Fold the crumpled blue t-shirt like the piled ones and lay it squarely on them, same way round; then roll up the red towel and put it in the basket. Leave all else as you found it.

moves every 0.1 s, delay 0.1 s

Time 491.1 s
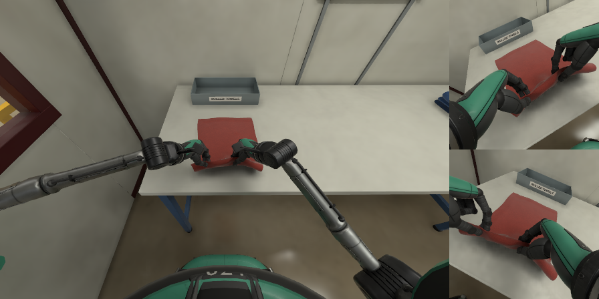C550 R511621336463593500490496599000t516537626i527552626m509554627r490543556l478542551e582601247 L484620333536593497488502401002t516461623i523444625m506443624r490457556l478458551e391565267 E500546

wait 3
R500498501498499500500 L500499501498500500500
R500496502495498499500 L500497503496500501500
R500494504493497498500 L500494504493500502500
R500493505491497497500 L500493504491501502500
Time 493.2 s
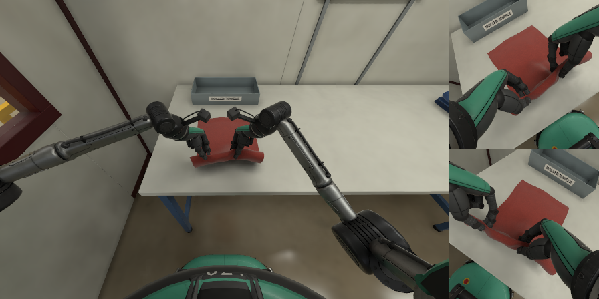C550 R511614340473591468480527594000t516537626i527552626m509553626r490543556l478542551e575595268 L484613336528591469485473405002t516462623i523445624m506444624r490457556l478458551e397561277 E500546

R500504496496504499500 L500504496497498499500
R500505495496505499500t502531488 L499505495496498499500
R500506494495507499500 L499506494495497498500e499499499
R501507494495508499500 L500507493494497498500
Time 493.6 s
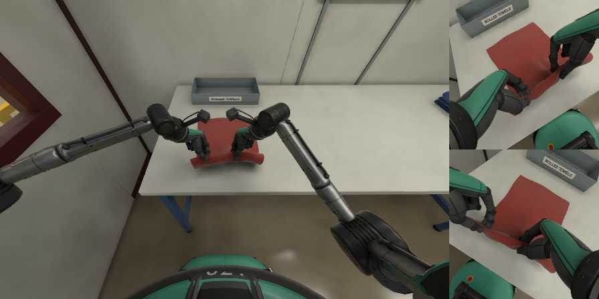C550 R511616338472590465485532594000t516537626i527552626m509553626r490543556l478542551e575595267 L484615335530589466487469406002t516462623i523445624m506444624r490457556l478458551e397561277 E500546

R501509494494507499500 L500508494493497498500
R500511495493506500500 L500511494493497498500
R500511496494506500500 L499510496494497499500
R500509497495505500500 L499508496495498499500t502480492
